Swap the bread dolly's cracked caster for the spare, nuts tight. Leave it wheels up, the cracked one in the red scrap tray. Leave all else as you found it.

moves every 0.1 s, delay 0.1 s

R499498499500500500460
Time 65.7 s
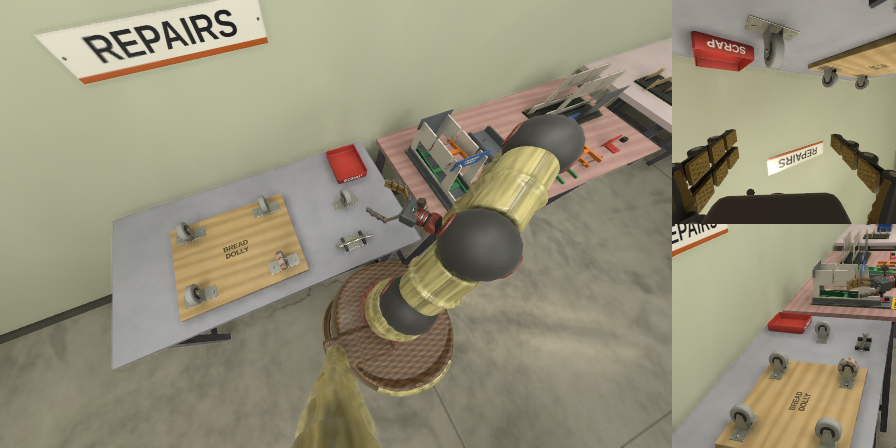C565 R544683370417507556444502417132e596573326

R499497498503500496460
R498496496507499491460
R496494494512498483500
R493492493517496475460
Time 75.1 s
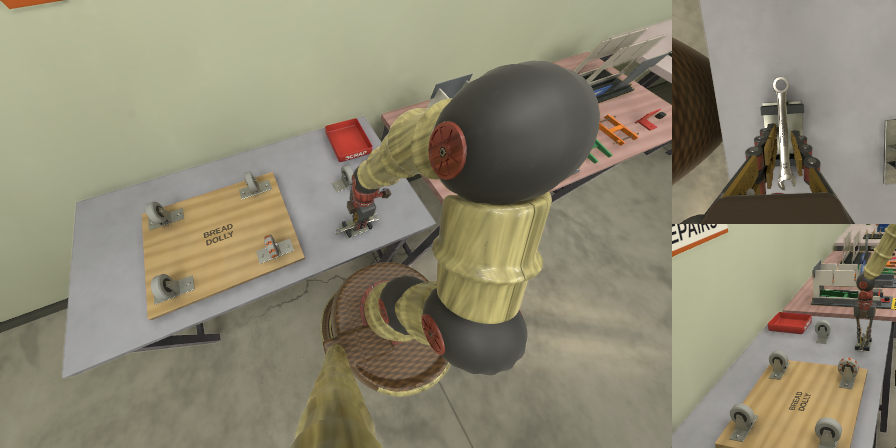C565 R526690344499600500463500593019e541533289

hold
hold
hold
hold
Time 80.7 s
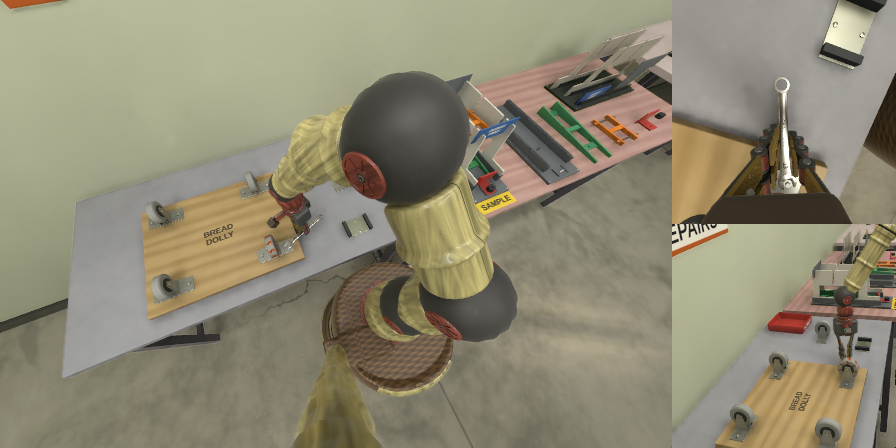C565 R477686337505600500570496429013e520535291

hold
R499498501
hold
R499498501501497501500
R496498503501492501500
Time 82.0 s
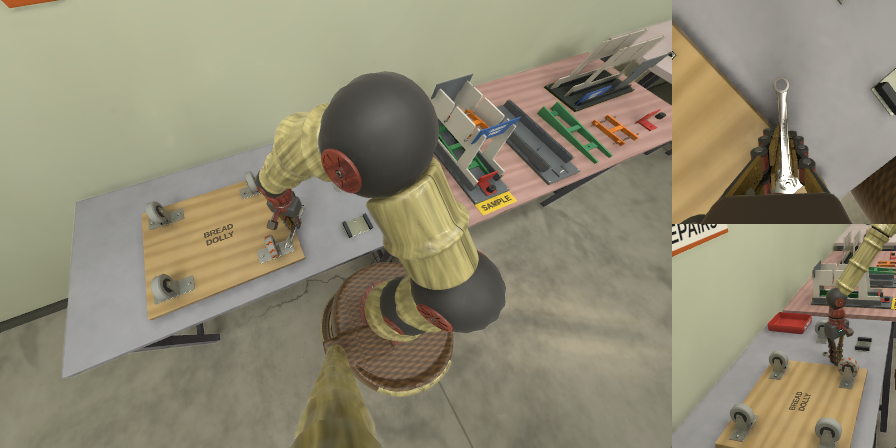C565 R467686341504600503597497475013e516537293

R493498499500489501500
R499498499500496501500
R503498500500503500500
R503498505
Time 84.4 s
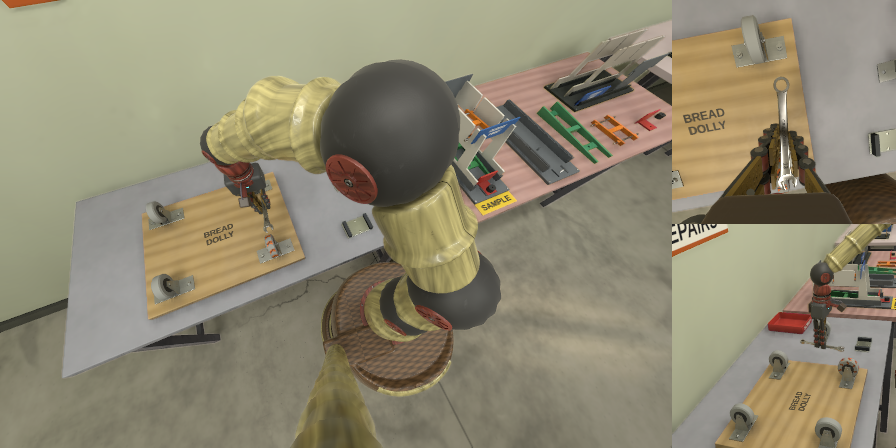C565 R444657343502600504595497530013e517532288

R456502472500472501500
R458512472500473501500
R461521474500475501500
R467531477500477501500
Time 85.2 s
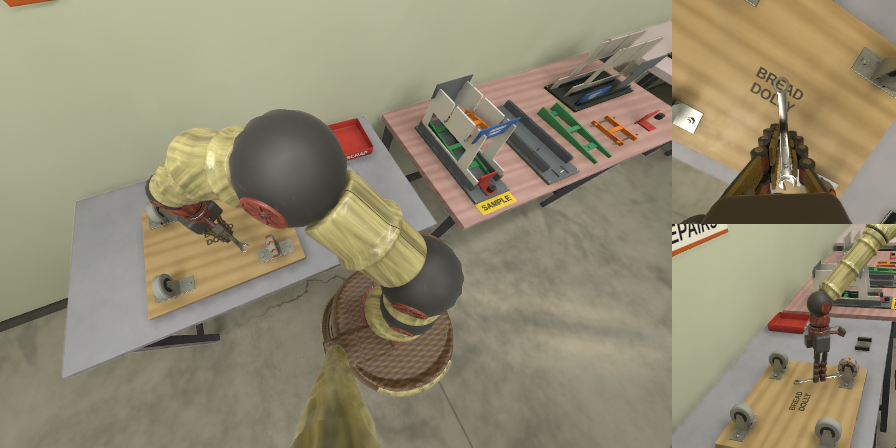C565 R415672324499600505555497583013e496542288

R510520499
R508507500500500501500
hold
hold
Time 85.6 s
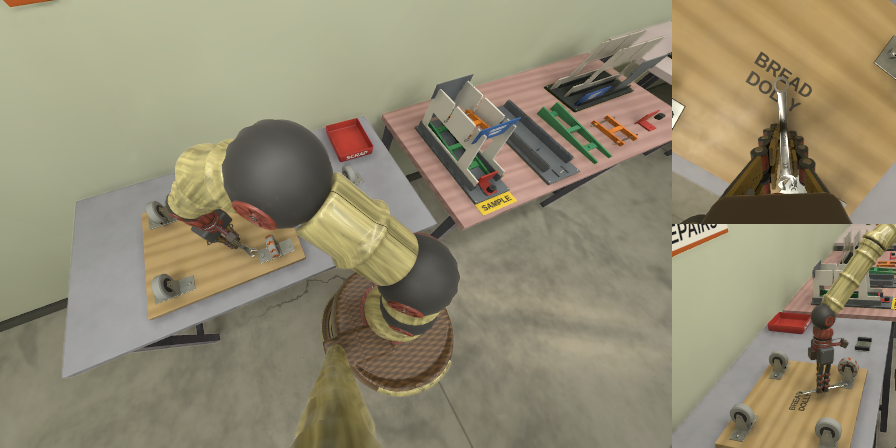C565 R417683323498600504552497586013e493545289

R501499499
R501500500
R503503501500501500500
R504506502500503500500
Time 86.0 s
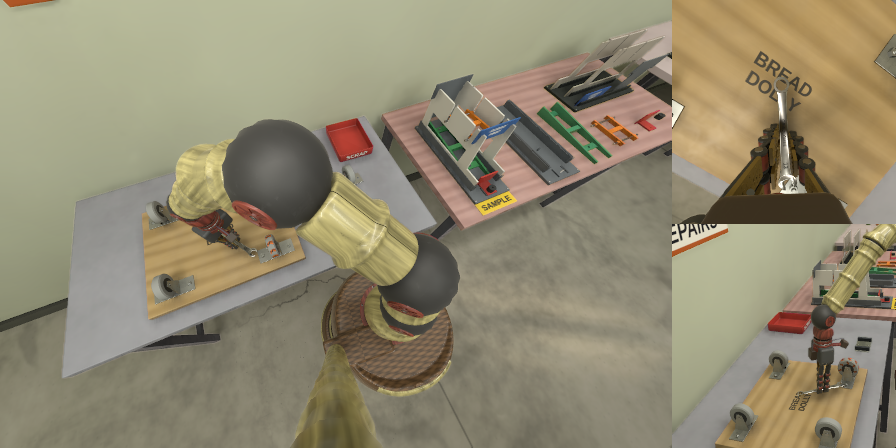C565 R417683323498600504552497586013e493545289

R506507502
R507506501501501500500
R508503500
R507499499
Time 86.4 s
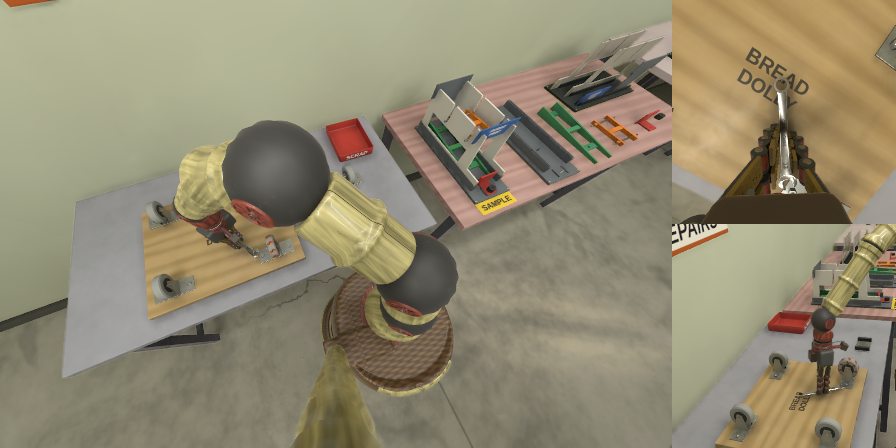C565 R419686324498600505554497584013e492546290

R505498498
R504498498
R502498496
R500498493500498500500
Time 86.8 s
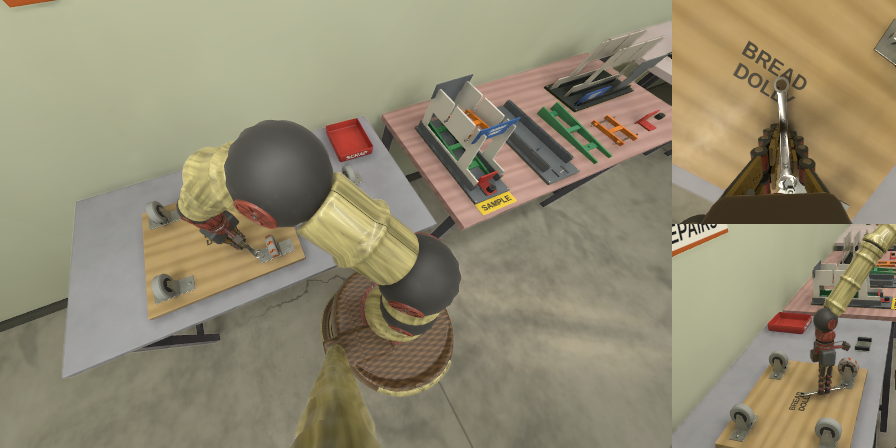C565 R420687324498600505554497584013e493545289

R500498491500494500500
R500498490500493500500
R501498491499494500500
R503498494499497500500
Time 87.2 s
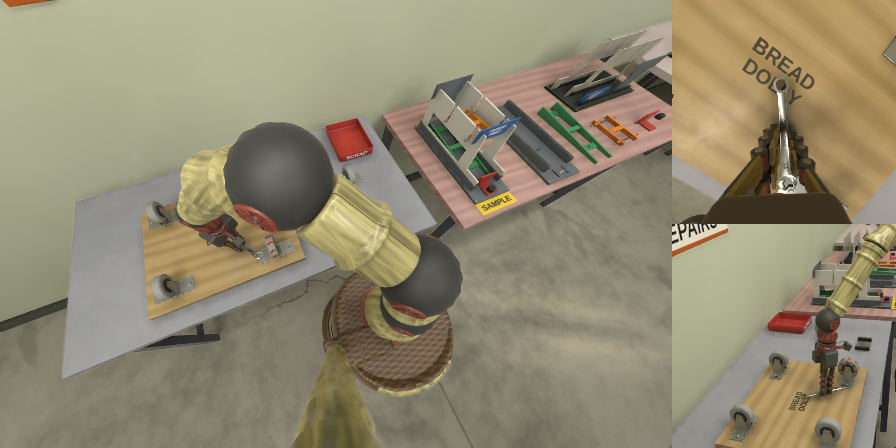C565 R420687321498600506547496588013e493545288

R505498496499499500500
R506498497
R507498498500499500500
R506499497500498500500
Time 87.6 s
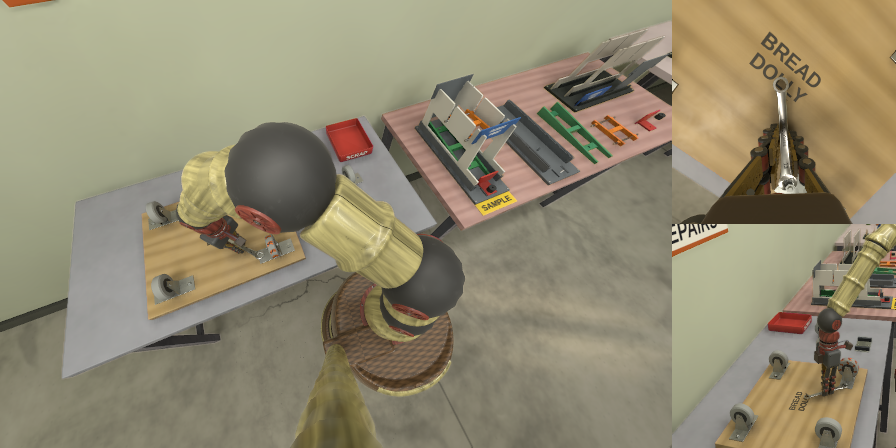C565 R421687320497600505543497590013e494544287

R504498495500494500500
R500498493500490500500
R499498492500488500500
R499499491499488500500
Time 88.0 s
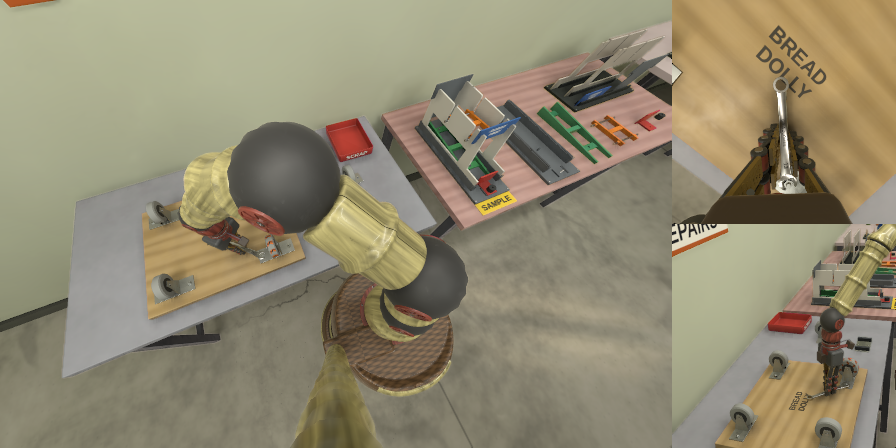C565 R422687319497600505535496593013e495544287

R499499490500487500500
R499499490500487500500
hold
R500499496500496500500
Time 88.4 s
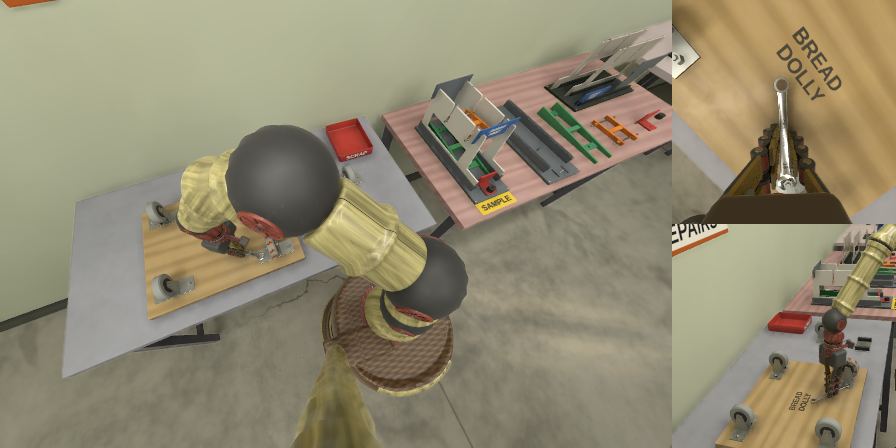C565 R421687316497600504521497598013e494544285

hold
hold
R500498494500493501500
R500498490500487501500
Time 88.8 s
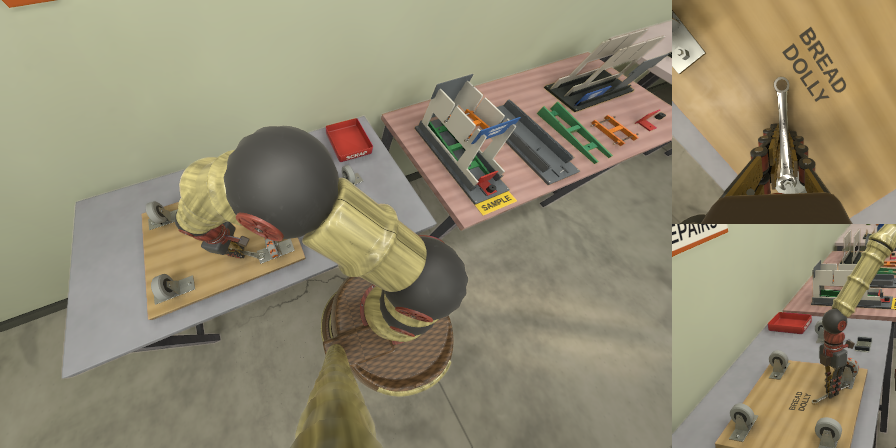C565 R421687315497600504519496598013e494544285

R501498486500482501500
R502498485500479501500
R503498484500478500500
R504499484500478500500
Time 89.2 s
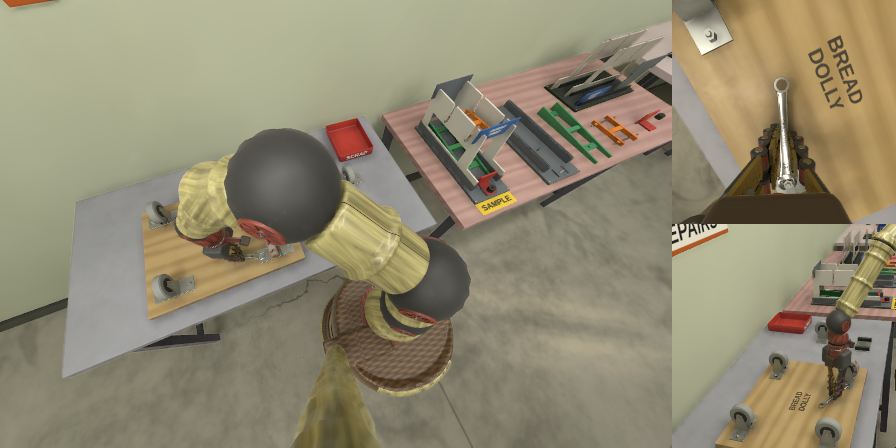C565 R421687311496600503496497600013e495543284

R505498485500478500500
R506498486499479500500
R506498489499483500500
R504498492500488500500
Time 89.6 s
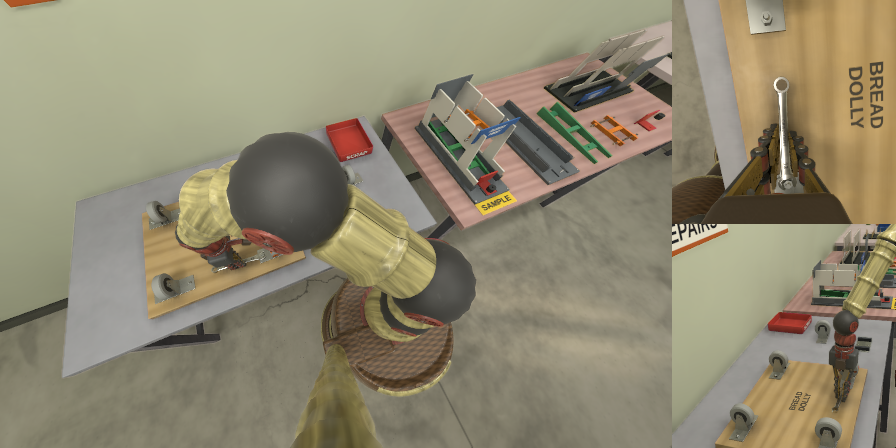C565 R423687305495600502465496594013e497542282

R502498497500496500500
R499498501500503500500
R494498498
R491498493
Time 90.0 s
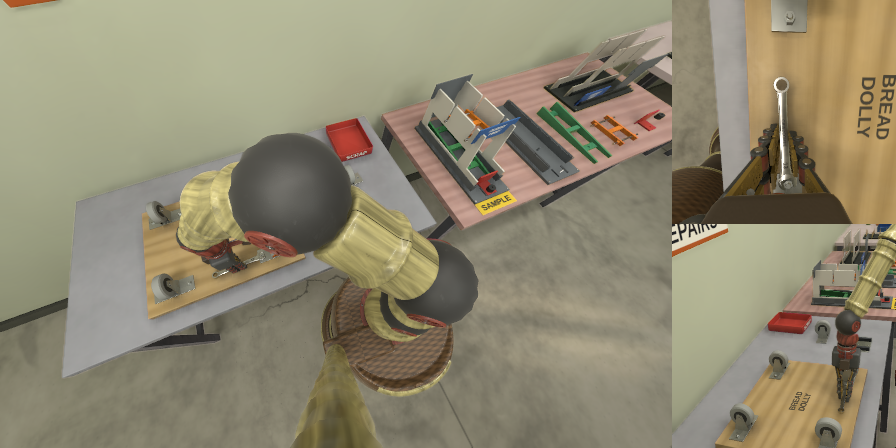C565 R423687303495600501458497591013e497542281

R489498489
R490498490
R495498493
hold
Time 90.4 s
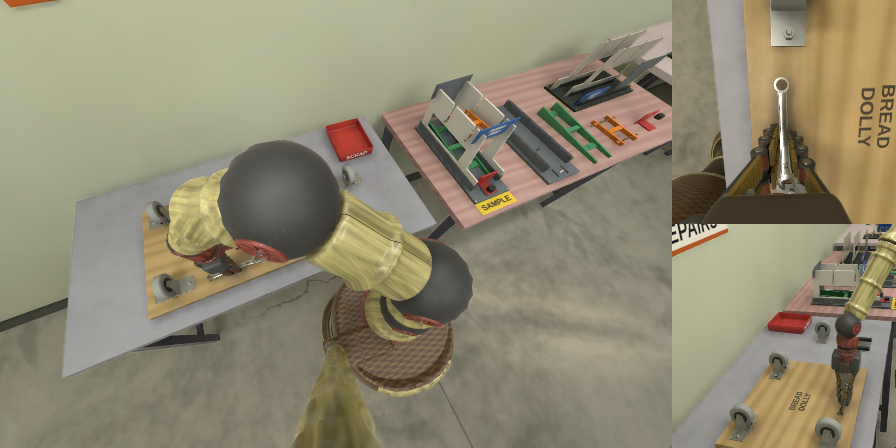C565 R419687300495600502459497591013e495543280

hold
R502498500
R501498498
R501494492
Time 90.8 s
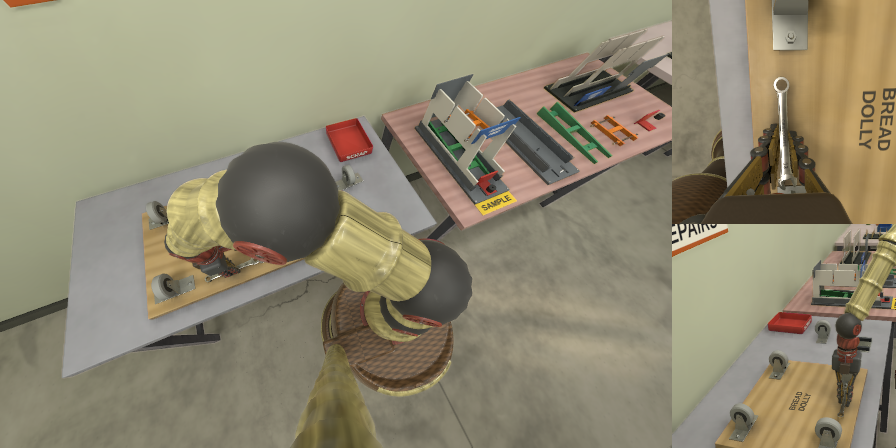C565 R418687299495600501459497591013e494543280

R505490484
R520487479
R538488478500501500500
R552490485
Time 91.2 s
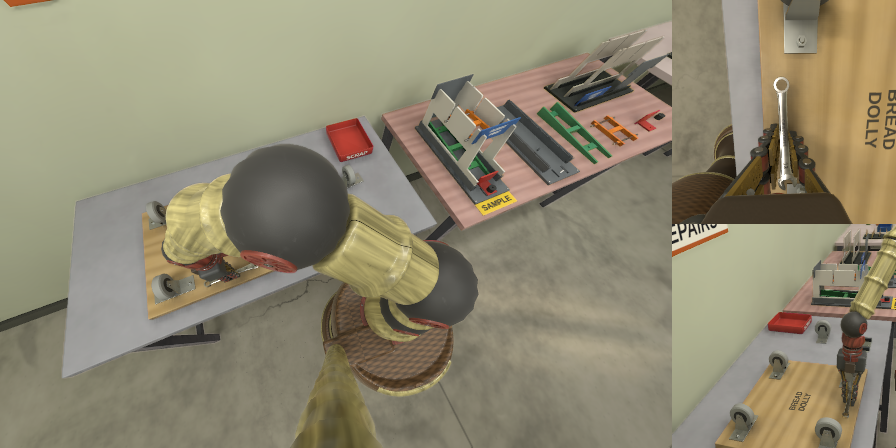C565 R422684294495600502459496591013e499540277

R558493493
R559494500
R558495505500501498500
R558496509
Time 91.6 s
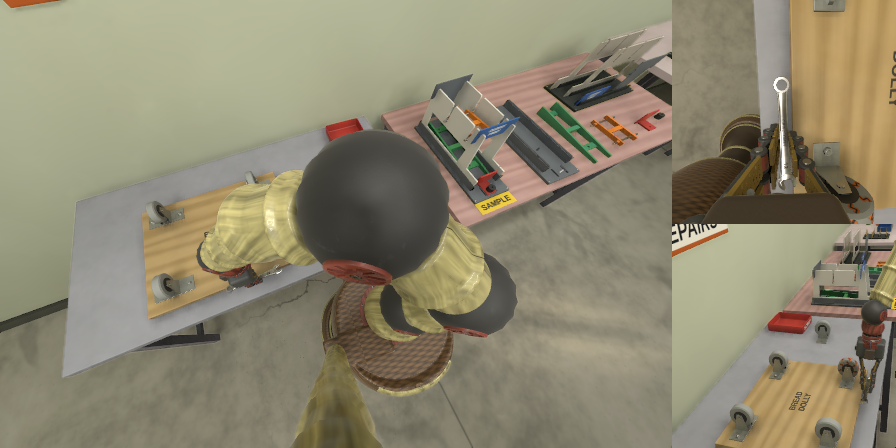C565 R443681291494600502460496592013e515533274

R557496512
R557496515
R557496518501501498500
R556497521
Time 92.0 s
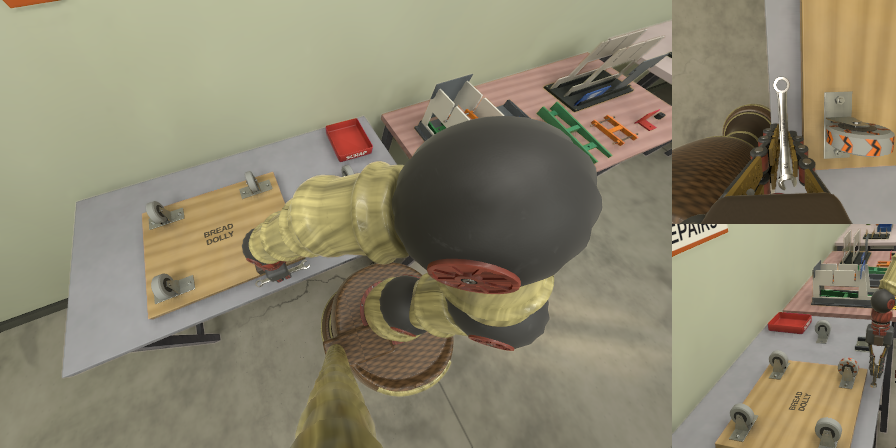C565 R466680295495600501461497592013e533529271

R555497523
R554497526
R553497529502501498500
R551498532
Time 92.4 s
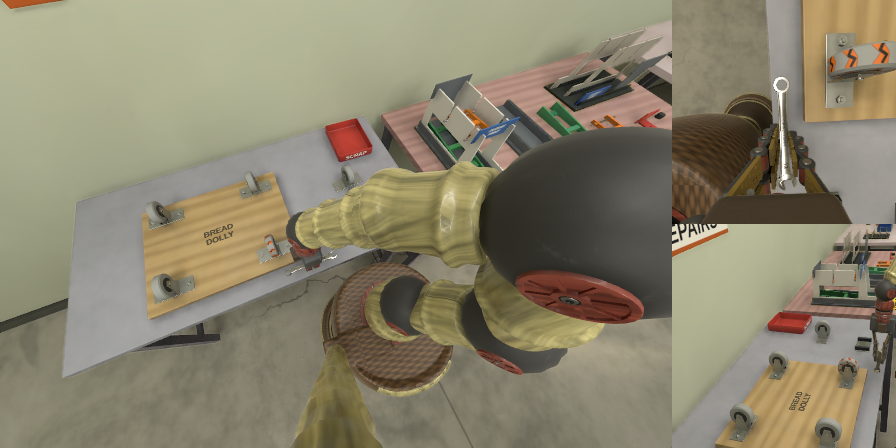C565 R488679304495600501461497592013e546528267

R549498534e508503490
R548499537502501497500e502504495
R547500539e495503504
R543501543e490501516
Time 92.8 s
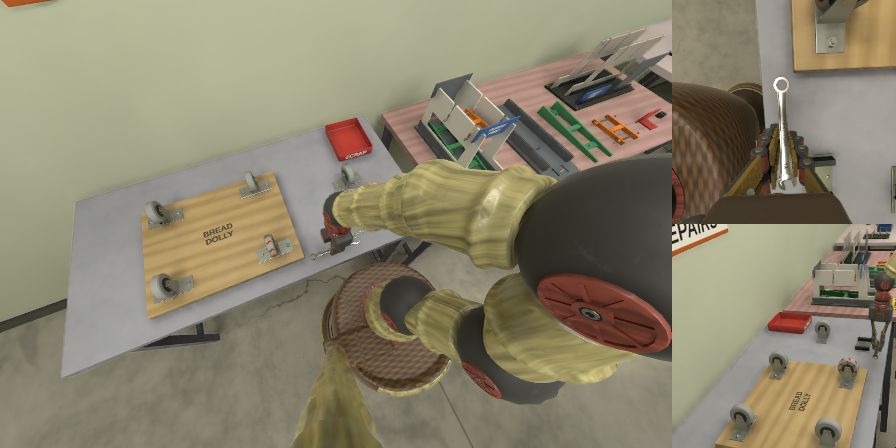C565 R508678318496600502462497593013e549528263

R539503546
R532508546
R525512542
R515515529501501498500
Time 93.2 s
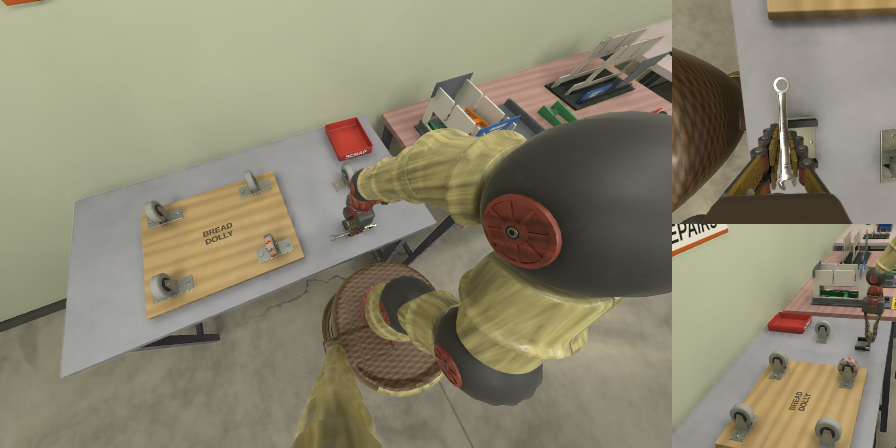C565 R523680336496600502463497593013e545528273

R507516515
R502514505
R501512501
R501506500
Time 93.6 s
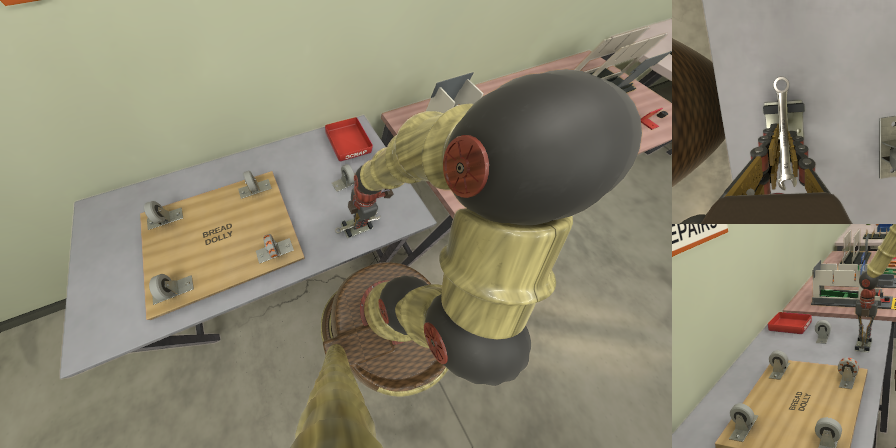C565 R527687343498600503463497593013e542531284

hold
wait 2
R501501500500500500516
hold
hold
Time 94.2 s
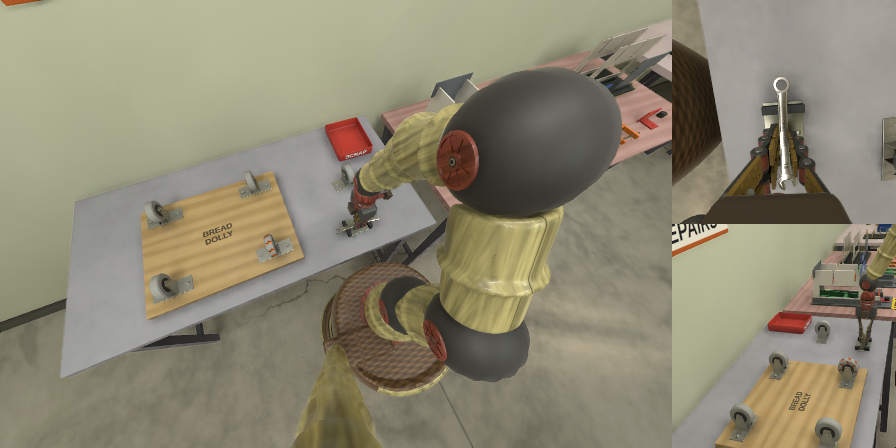C565 R527689344498600503463496593013e542532286

hold
R501500499
hold
hold
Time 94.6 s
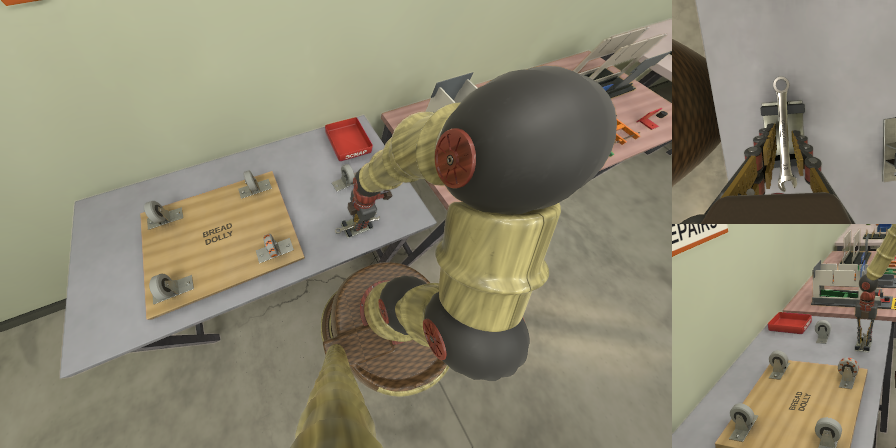C565 R527689344498600503463496593029e542532286

hold
hold
hold
R501490500500500500491
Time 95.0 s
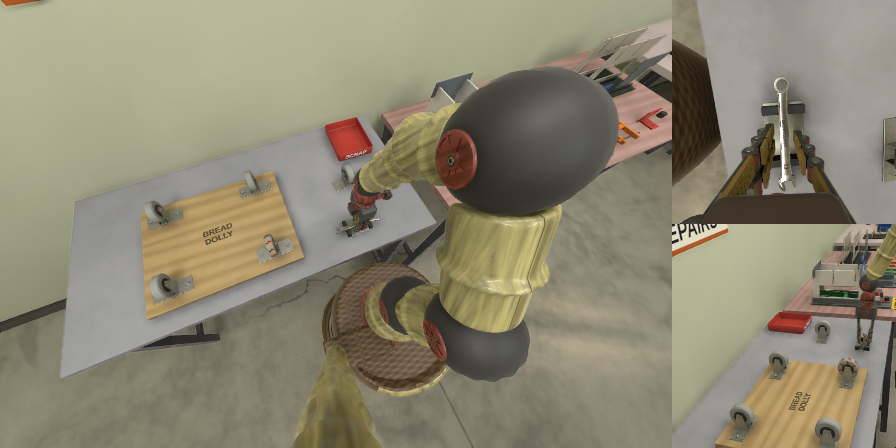C565 R527689344498600503463496593029e542532286

R501479499
R501465499
R501456498
R501449499
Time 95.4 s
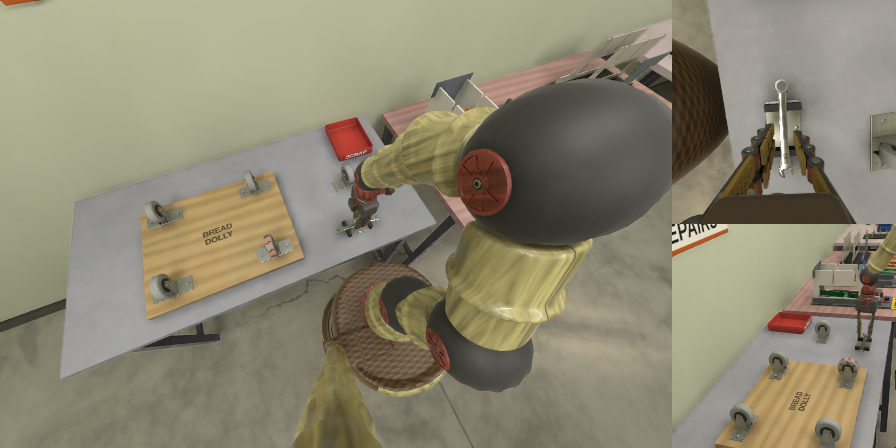C565 R527679343498600504463496593029e544529279

R500449499
R494456498499503501500
R486466496499506501500
R472477491498511501500
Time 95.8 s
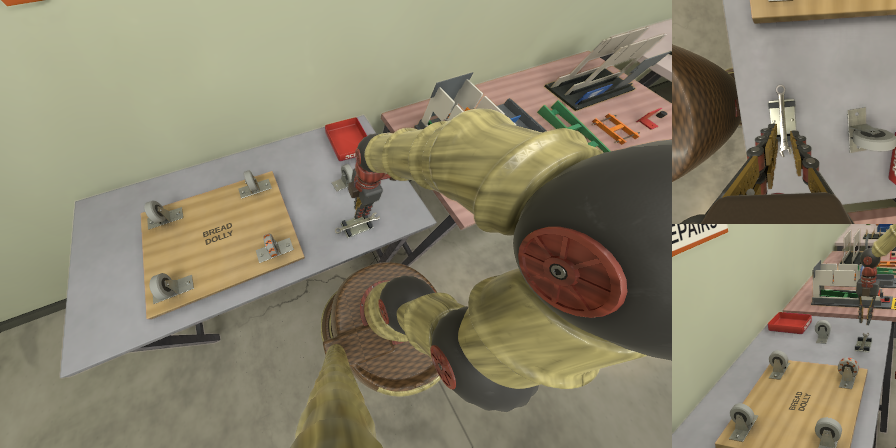C565 R525660343498600504466496594020e548526263

R460486487497515502500
R452493484497518503500
R449496483497520503500
R449497482497521503500
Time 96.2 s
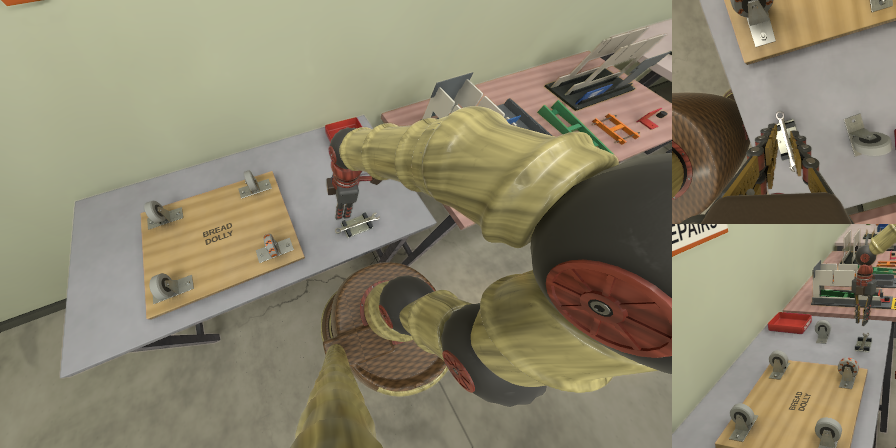C565 R508655338497600502488498599020e550525261

R449498482496521503500
R449500482496520504500
R449501483496520504500
R455506484497517503500
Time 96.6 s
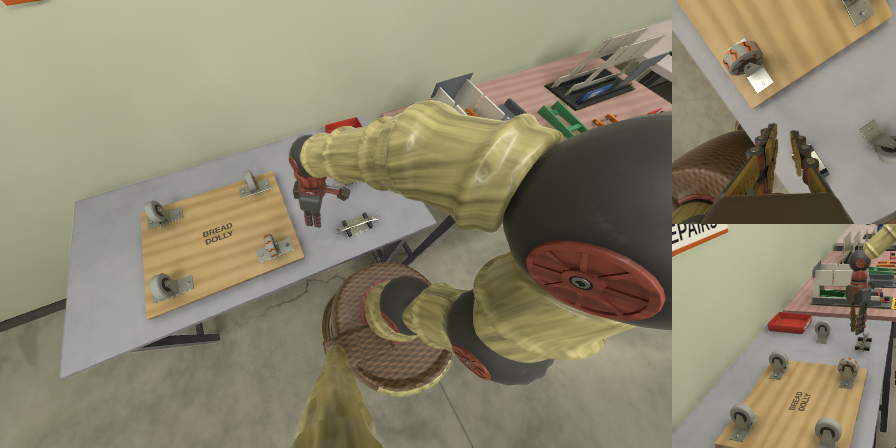C565 R487655331495600499517502599020e547525266

R463512486497513502500
R472525488498508502500
R477535491499504502500
R480542491
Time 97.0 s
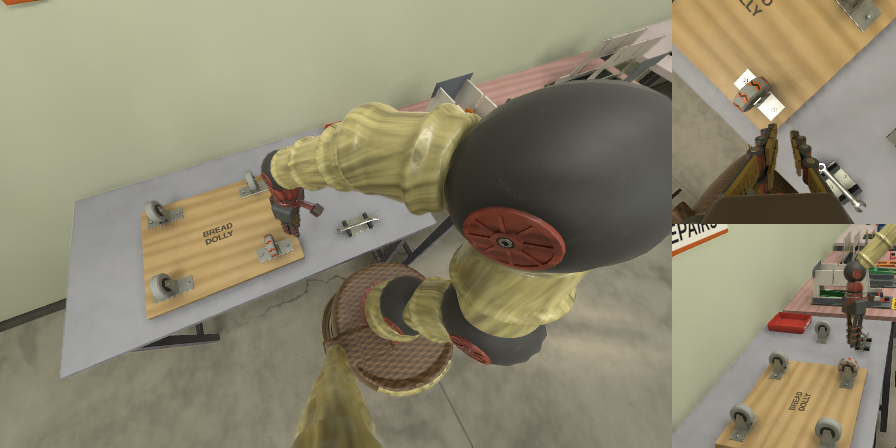C565 R472663326494600497533505594021e539526274

R482540492
R487531493
R491520495
R497510497
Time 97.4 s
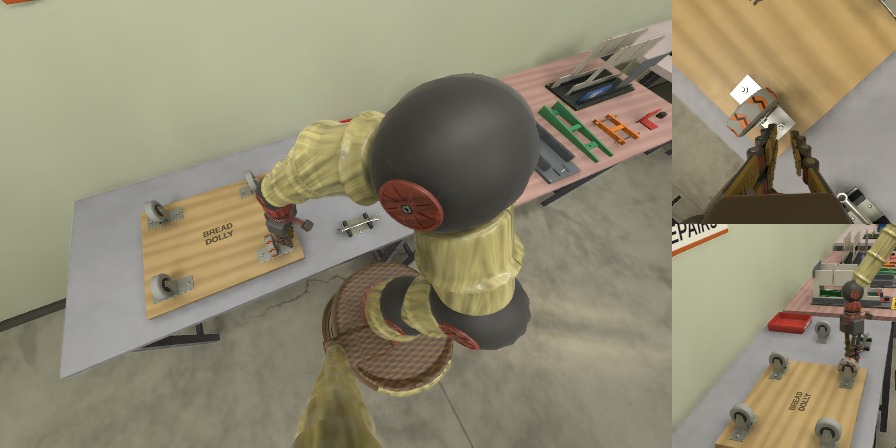C565 R465678323493600497533505594020e527530281

hold
hold
hold
R499504499
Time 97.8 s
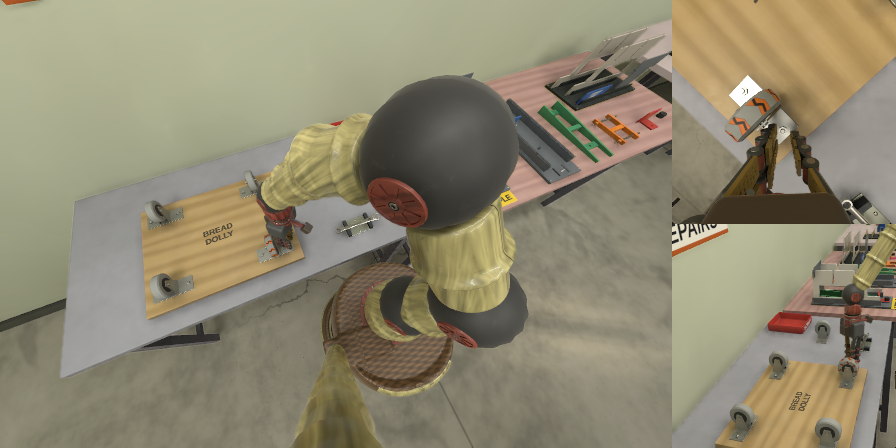C565 R465680322493600497533505594020e525531283

R497509498
R498512498
R499510499
R501508499
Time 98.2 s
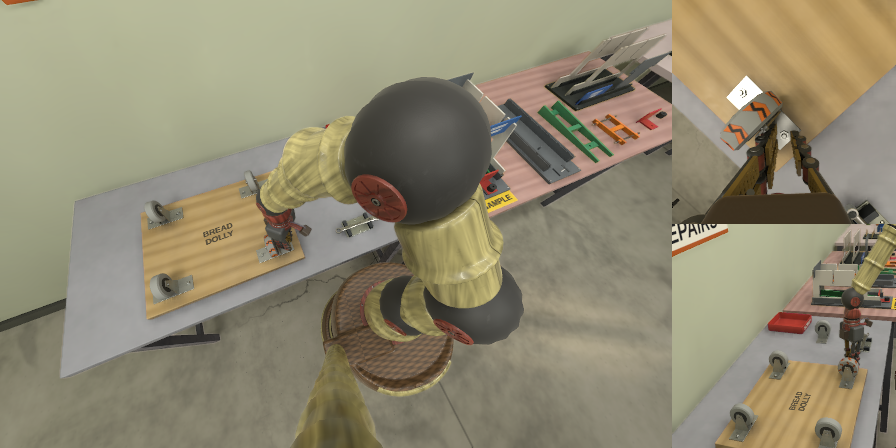C565 R464684322493600497533505594020e522533285

R501506499
hold
hold
R501500499
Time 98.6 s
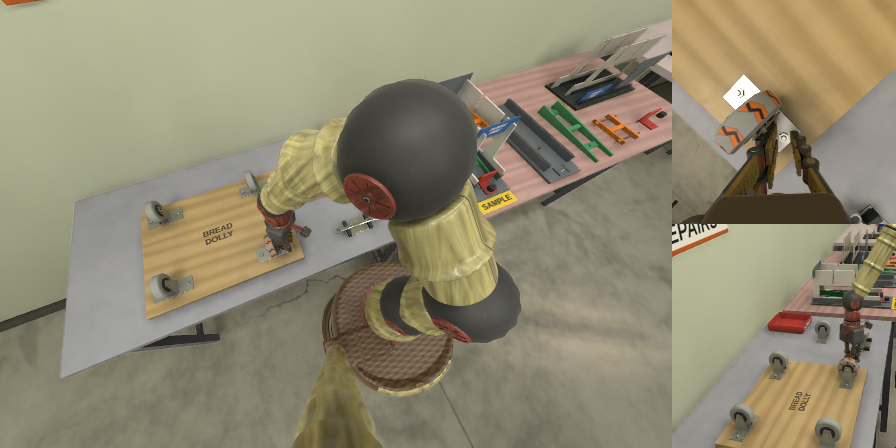C565 R463686322493600497533505594020e520534286

R502499499500500501490
R502499499500500501490
R502499499500500501480
hold
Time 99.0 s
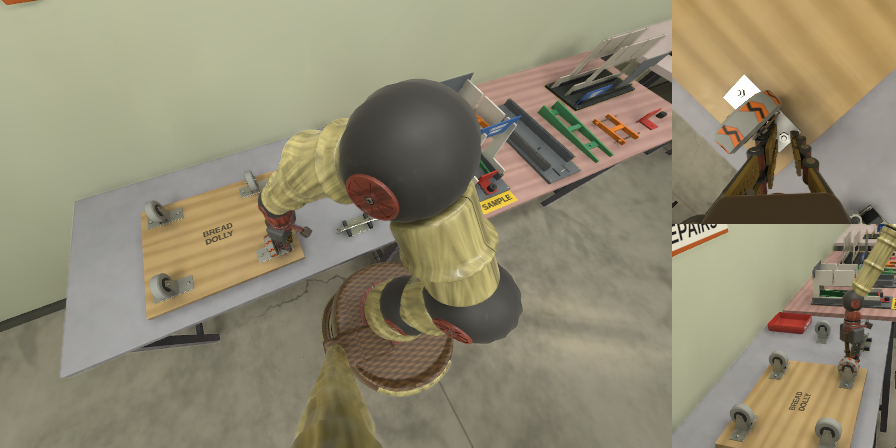C565 R463685322492600497533505594020e521533285

hold
hold
hold
hold
